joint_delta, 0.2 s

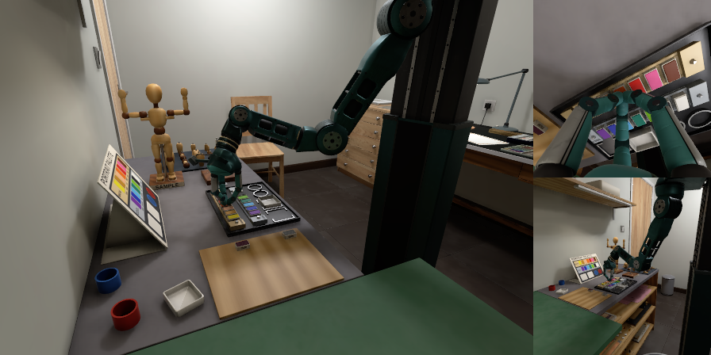R joints 35 21 87 32 -83 128, 486 -215 837, 2 -1 -100, -94 -35 -1, 0, tips 0 -5 152, 7 4 152, -7 4 152. Torso joints 685. Base. Camera 796 501 1215, -50 -78 -37, -84 54 -1

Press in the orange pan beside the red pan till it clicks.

R492494545492466530500t500509495i489493493m513493493 T499 B500500500
